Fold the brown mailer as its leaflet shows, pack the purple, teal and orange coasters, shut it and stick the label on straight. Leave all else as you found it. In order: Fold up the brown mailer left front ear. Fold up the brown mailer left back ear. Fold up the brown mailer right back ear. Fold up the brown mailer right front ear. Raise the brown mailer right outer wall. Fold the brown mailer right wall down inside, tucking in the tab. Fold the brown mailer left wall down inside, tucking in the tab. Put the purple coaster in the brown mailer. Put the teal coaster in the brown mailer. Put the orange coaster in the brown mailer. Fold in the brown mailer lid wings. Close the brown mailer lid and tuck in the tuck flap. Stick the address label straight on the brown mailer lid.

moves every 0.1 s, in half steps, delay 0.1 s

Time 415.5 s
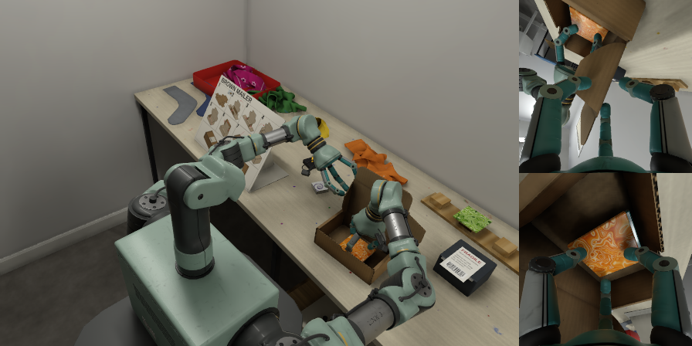C540 R582737449490598517405485528062t500461647i534519647m467519646e582686367 L573708482559556441506569572047t500531646i527484647m472484646e476681479

R494504494504502502500 L418506485528492515500
R492484492510502494500 L423512459530492513500e425510519
R492462490516502489500 L426514439530492511500e429514514
R483436473521498483500t500499501e527486467 L425514421532492509500
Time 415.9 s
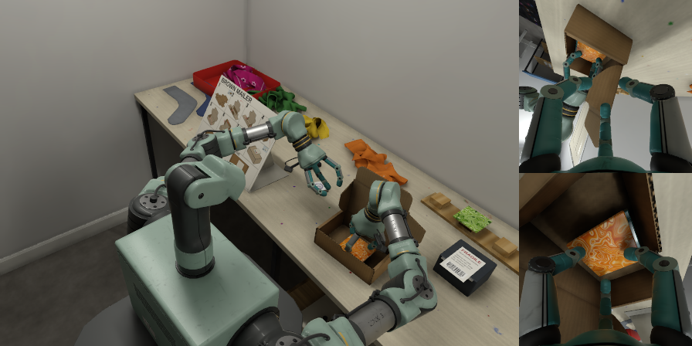C540 R582736449492598519405487529064t500458648i534519647m467519646e582687366 L559710480556570455497556582047t500531646i527484647m472484646e459680484

R466420453519494483500t500503499e535468457 L417514411534492509500
R464418431517484485500t500504499e544460439 L437518398536492513500
R483424417516476489500t500504499e545470425 L476520389537494519500
R521438415518468495500 L530522387535494523500
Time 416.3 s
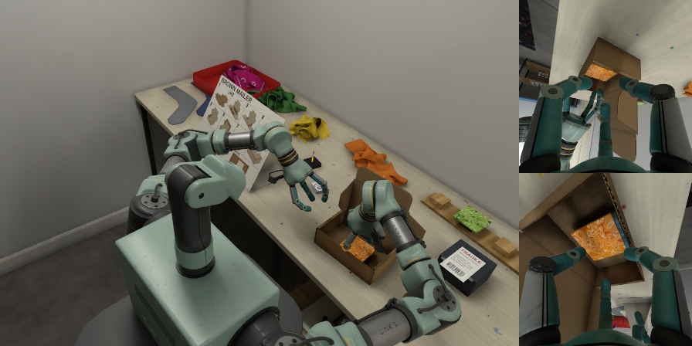C540 R577722441501595530403494522062t500460647i534519647m467519646e590682357 L546713466553581473489538592047t500531646i527484647m472484646e445680486

R557452416518464501500 L572522390531496525500
R579462421516462505500 L596520397527496525500
R585466421516460507500 L601518399527496527500
R581466423516460507500 L598520435519496525500
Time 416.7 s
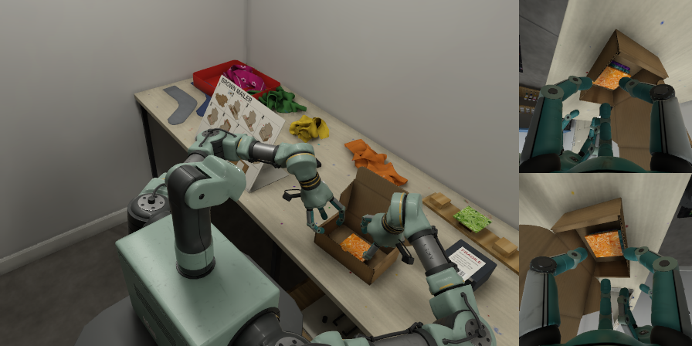C540 R587713428494592540400494500061t500461647i534519647m467520646e597680338 L558717448540591491482517597047t500531646i527484647m472484646e466675483

R581466423518460507500 L595526485509498520500
R582462445518462503500 L587538531497500518500
R587458481520462499500 L578550551491502516500
R590452513520464497500 L559562542490502514500
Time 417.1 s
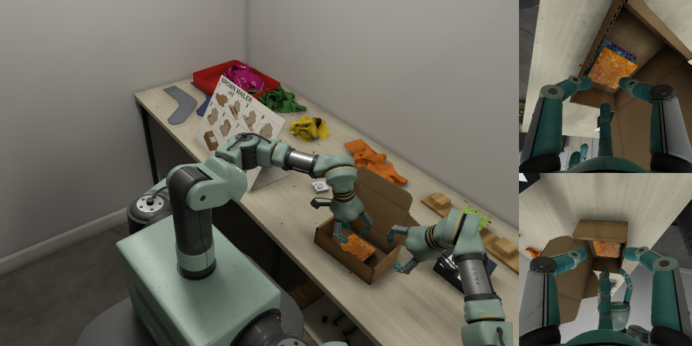C540 R600708416482587546403491479061t500462647i534519647m467520646e601678321 L573721445529596497480509597047t500531646i527484647m472484646e489670473

R591452525522464495500 L533574527492502512500
R569460520518472495500 L510564510494502508500
L498538500
R506492502
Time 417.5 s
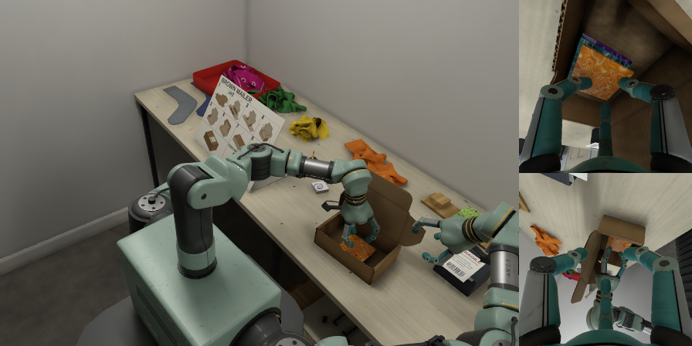C540 R617699420473581552410498456061t500462647i534519647m467520646e601672325 L582734450520598491480513597047t500531646i527484647m472484646e497675467

hold
hold
R498500502502498500500 L496502500
R520490511506490498500 L496514500
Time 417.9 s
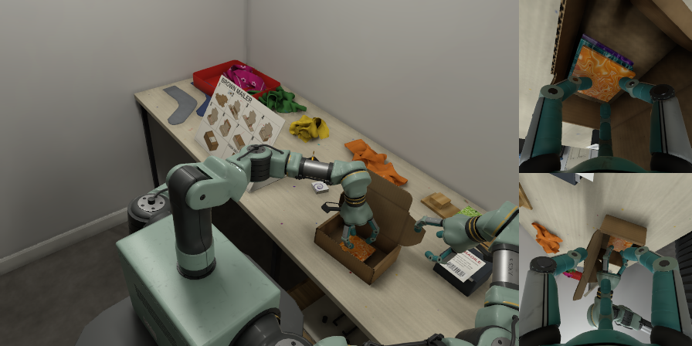C540 R617699420473581552410499456061t500462647i534519647m467520646e601671326 L581734450520597491480513597047t500531646i527484647m472484646e497676466

R545480522514482494500 L494526498
R559482540520484489500 L494528498
R556498558527492483500
R536520569529502485500
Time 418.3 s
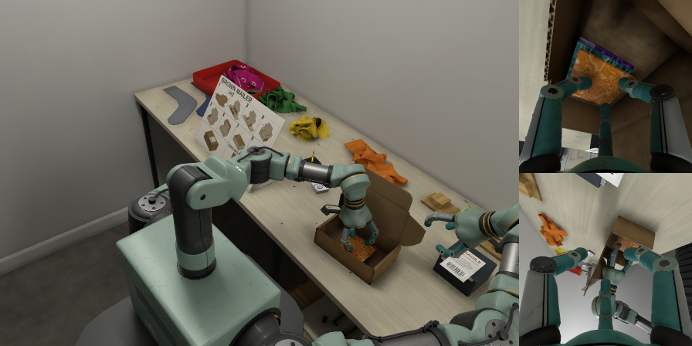C540 R626696425471577557415506448061t500462647i534519647m467520646e600668333 L582737450521597491480513597046t500530646i527484647m472484646e497678466

R517536575530508489500 Lt500502501
R490546570530508501500 L496510496
R466550563530506513500 Lt500503501i501500500
R449540538525492517500 Lt500503502
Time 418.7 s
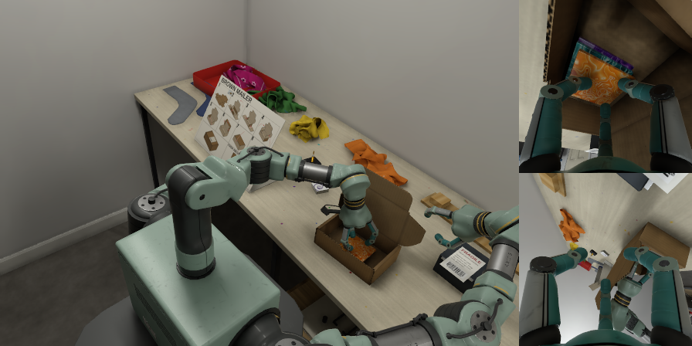C540 R630701438476567570414518453061t500462647i534519647m467520646e598673340 L582737450521597491480513597046t500529646i527484647m472484646e497678466

R442522508518478511500 Lt500504502
R447506482510470504500
R453500472504474504500
R465504477496488514500 Lt500505502
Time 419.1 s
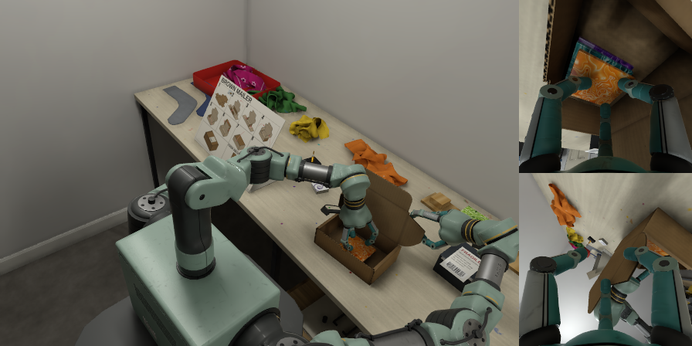C540 R622705441465558573418518446061t500462647i534519647m467520646e596681341 L582737451521597492480513597046t500529646i527484646m472484646e497678466

R475508481487504524500 Lt500505502
R482508485481516531500i499501500
R484508487479522533500 Lt500506502
R484508487479522533500
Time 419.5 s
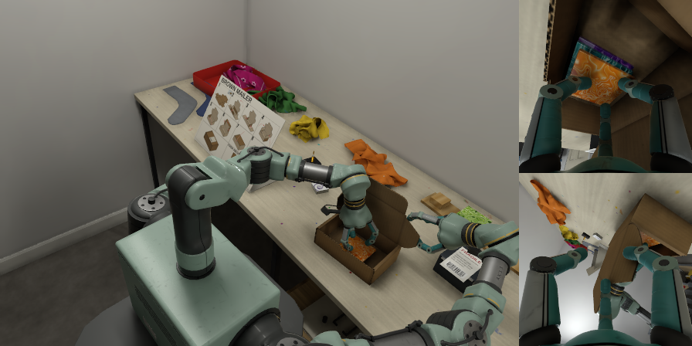C540 R618706438457557570417506444061t500462647i534518647m467519646e596681341 L582737450521598492480512597046t500530646i527484646m472484646e497678466

R480508489479522533500
R478508491479520533500i498503500 Lt500506502
R476508495479520533500i498504500 Lt500506502
R474508497479520533500
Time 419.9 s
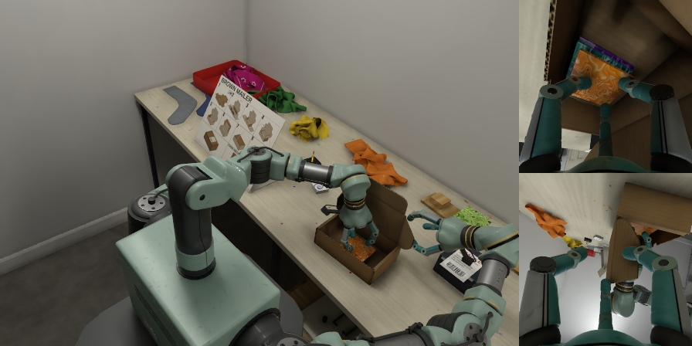C540 R617707436454557568412482456061t500462647i534517647m467519646e596682340 L582737450521598492480512597046t500530646i527484646m472484646e497678466

R472508499479522533500i499505500 Lt500506502
R468506501479524531500e489512534 Lt500507502
R466506505479524531500i499505500
R457506517481522531500i500506501
